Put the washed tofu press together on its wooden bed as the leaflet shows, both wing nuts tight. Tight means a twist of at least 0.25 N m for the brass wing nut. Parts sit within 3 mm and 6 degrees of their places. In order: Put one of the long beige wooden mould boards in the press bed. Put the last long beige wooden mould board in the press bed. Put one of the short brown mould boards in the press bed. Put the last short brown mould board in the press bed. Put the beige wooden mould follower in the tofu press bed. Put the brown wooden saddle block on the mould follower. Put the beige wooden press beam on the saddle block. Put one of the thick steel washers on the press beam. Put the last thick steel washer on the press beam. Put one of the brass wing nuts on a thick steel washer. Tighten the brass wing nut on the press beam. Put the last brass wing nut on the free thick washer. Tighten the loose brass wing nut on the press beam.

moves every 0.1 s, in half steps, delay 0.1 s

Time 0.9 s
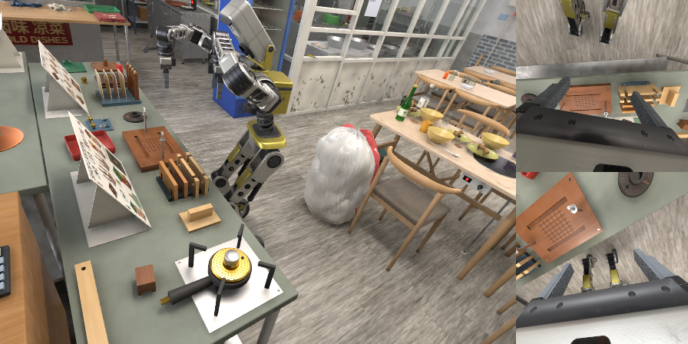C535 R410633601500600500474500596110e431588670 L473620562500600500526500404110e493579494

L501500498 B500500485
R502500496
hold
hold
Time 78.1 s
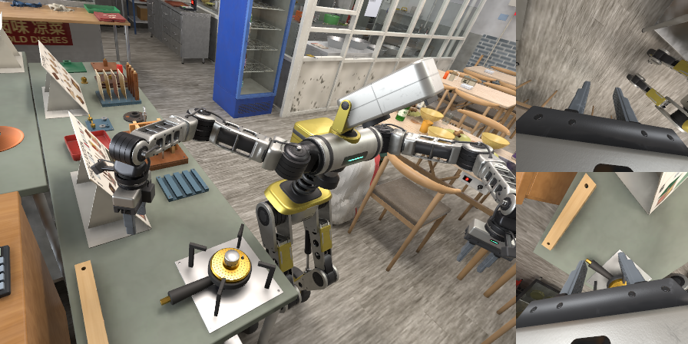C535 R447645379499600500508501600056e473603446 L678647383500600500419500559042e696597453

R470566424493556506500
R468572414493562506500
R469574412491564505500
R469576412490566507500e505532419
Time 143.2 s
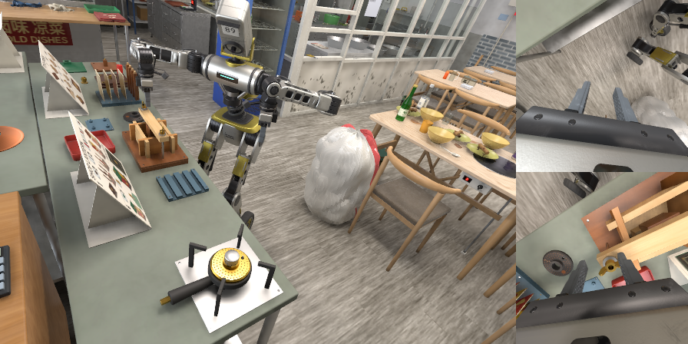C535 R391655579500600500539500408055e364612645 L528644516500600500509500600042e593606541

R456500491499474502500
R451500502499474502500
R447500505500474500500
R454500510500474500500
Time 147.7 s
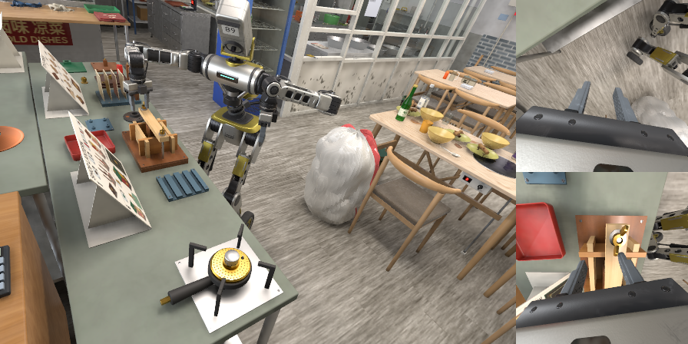C535 R388656564501600501564499577056e364613631 L528644516500600500509500600042e594605541

R465500500500474500500
R475500513500474500500
R482502525499474502500
R484500537499472502500
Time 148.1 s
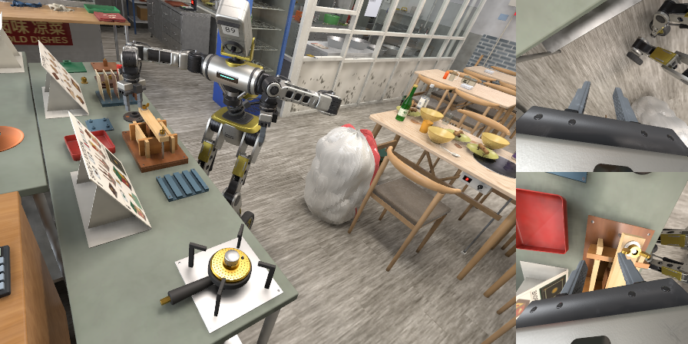C535 R383656564500600500549500587056e364613633 L528644516500600500509500600042e593606541

R486500542500472500500
R504500537501474498500
R520502529502474501500
R534502522502472501500
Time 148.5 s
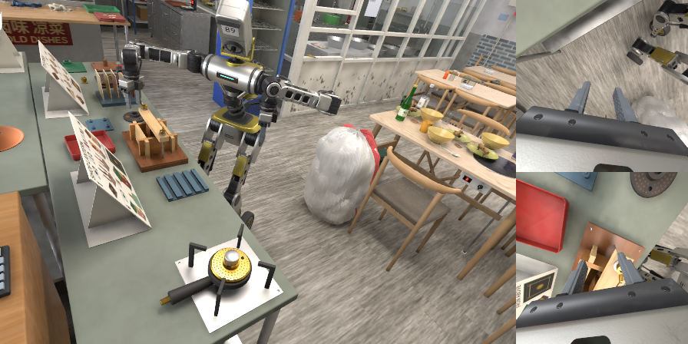C535 R381656572500600500528500596055e364613642 L528644516500600500509500600042e593606541

R543500517500472500500
R544500504501474498500
R543500491501474498500
R545500476500474500500
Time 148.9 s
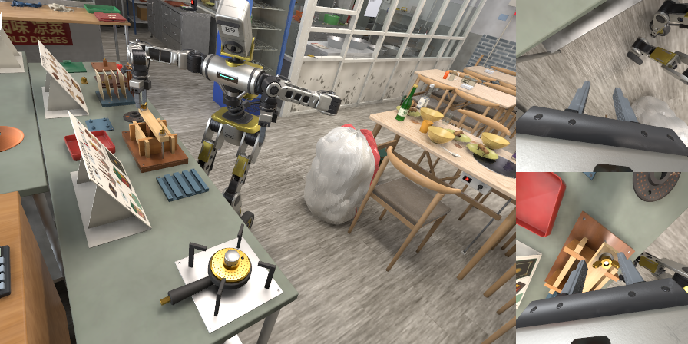C535 R390656575500600500507500600056e363613640 L528644516500600500509500600042e593606541

R542500475500476500500
R513502499500484500500
R482506525500496500484
R467512531
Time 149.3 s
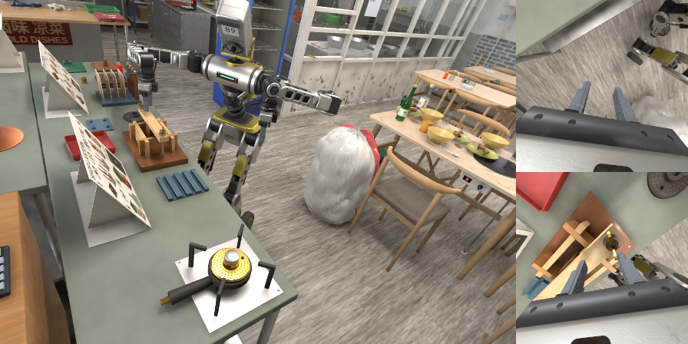C535 R395656573500600500492500600053e363614638 L528644516500600500509500600042e593606541

R467516520
R481510509
hold
hold
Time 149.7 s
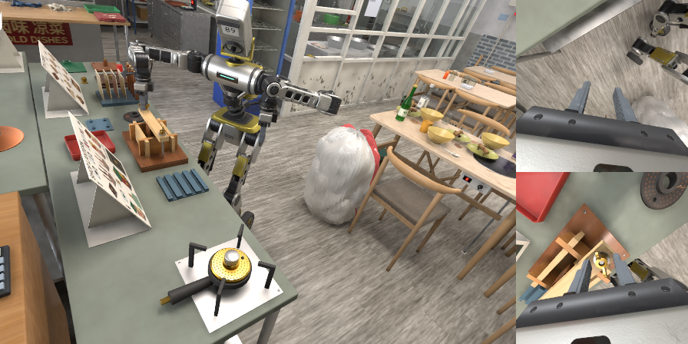C535 R390659577500600500493500600040e364614643 L528644516500600500509500600042e593606541

R500500500500500500460
hold
hold
hold
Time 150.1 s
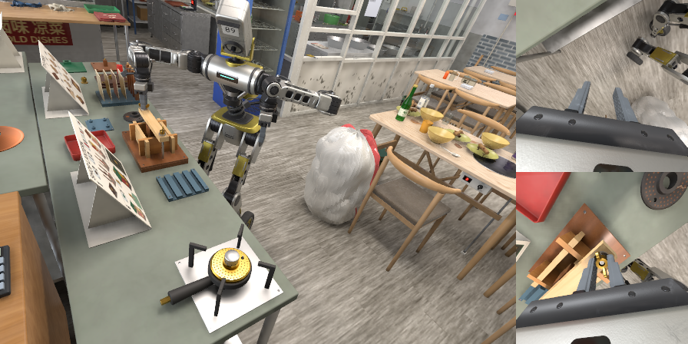C535 R390659577500600500493500600020e364614643 L528644516500600500509500600042e593606541

R499500502500506500500
R499500502500540500500
R499500502500576500500
R499500502500594500500e499494497
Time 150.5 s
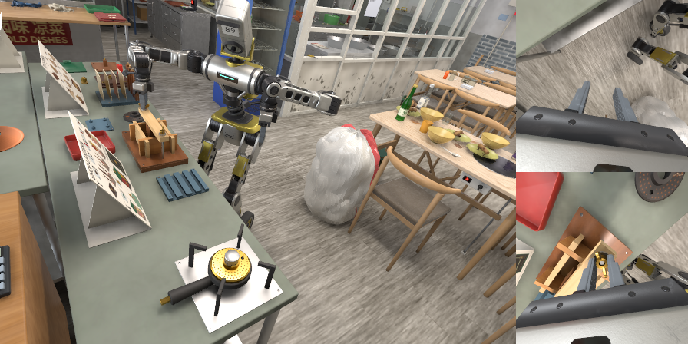C535 R390659576500600500522500598020e364615643 L528644516500600500509500600042e593606541

R499500502501598498500
R499500502501598498500
R499500502500598500500
R499500502502596501500
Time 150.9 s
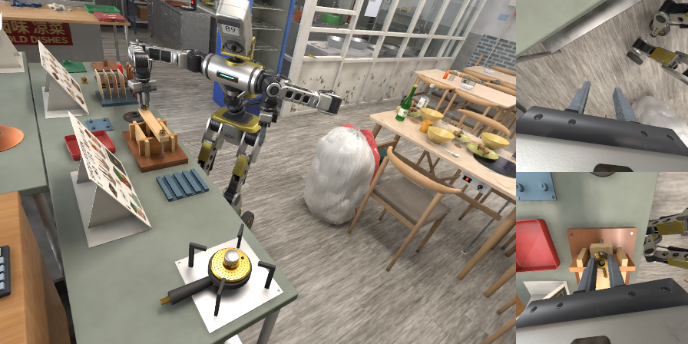C535 R390659576500600500581500558020e364614643 L528644516500600500509500600042e594605541

R499500502502596501500
R500500500500598500500e500494500 Le500502500
R500500500500598500500
R500500500500598500500
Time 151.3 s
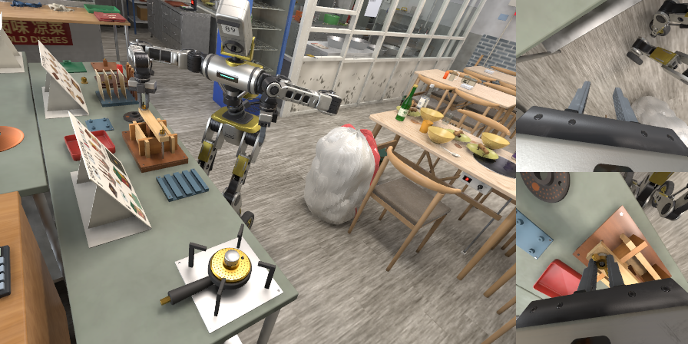C535 R390659577500600500599500490018e364614643 L528644516500600500509500600042e594605541

R500500500500590500500
R500500500500558500500
R500500500500524500500
hold
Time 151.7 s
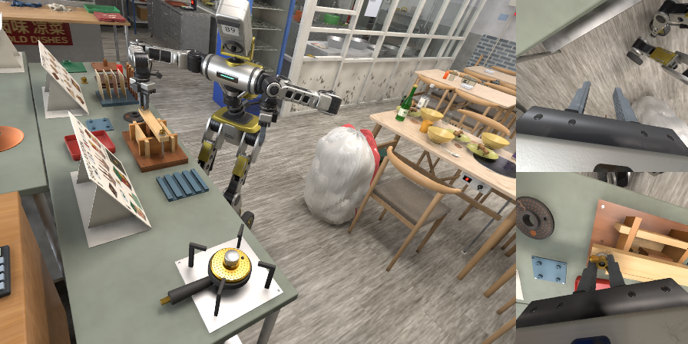C535 R390659577500600500587500451020e364614643 L528644516500600500509500600042e594605541

hold
R500500500500506500538
hold
hold
hold
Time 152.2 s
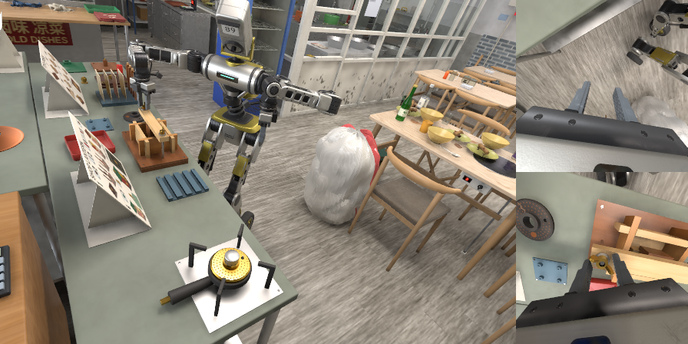C535 R390659577500600500586500449058e364614643 L528644516500600500509500600042e593605541

hold
hold
R500478500
R500454500
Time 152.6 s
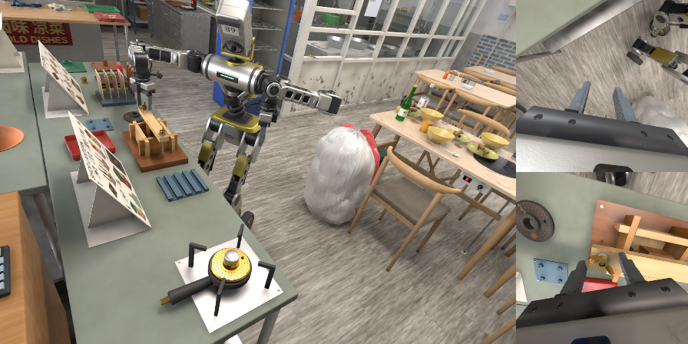C535 R390657577500600500586500448058e364613643 L528644516500600500509500600042e594605541

R500434500
R500424500
R500432500e500476489
R500452500
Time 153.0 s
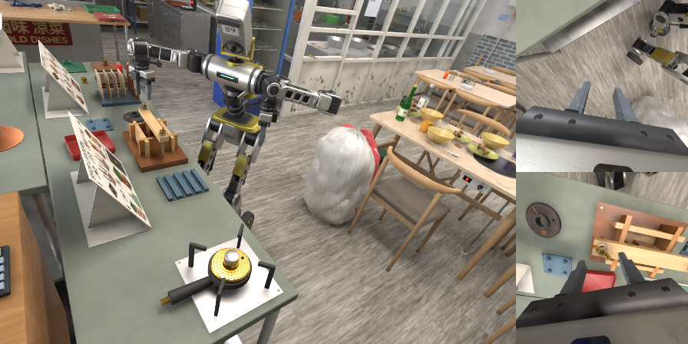C535 R390642577500600500586500448058e364609640 L528644516500600500509500600042e593605541

R500474500
hold
hold
hold
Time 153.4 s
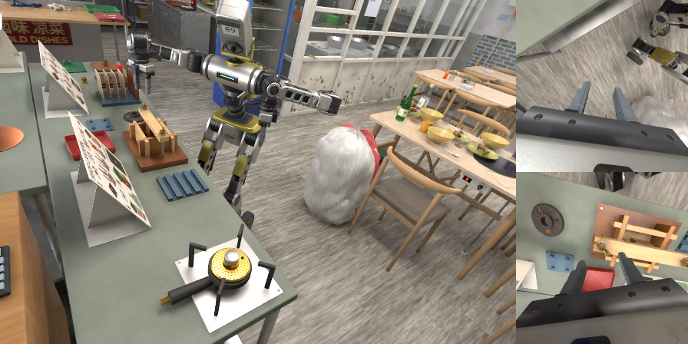C535 R390639577500600500586500448058e364608639 L528644516500600500509500600042e593606541

hold
hold
hold
hold
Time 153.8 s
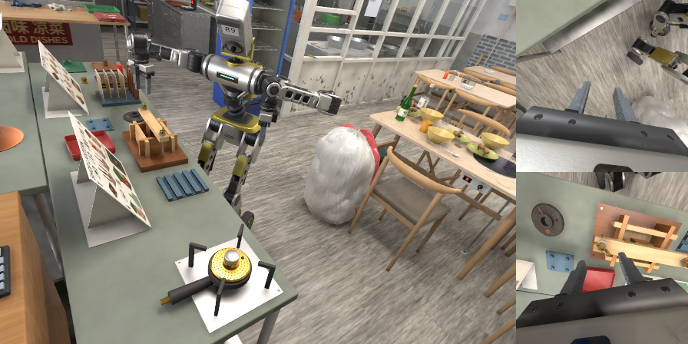C535 R390639577500600500586500448058e364608639 L528644516500600500509500600042e593606541

hold
hold
hold
hold
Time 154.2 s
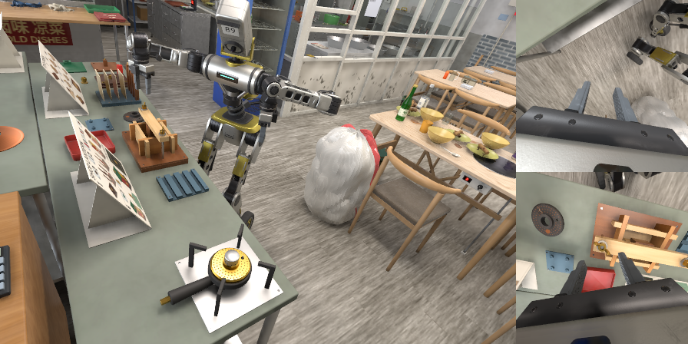C535 R390639577500600500586500448058e364608639 L528644516500600500509500600042e593606541

done
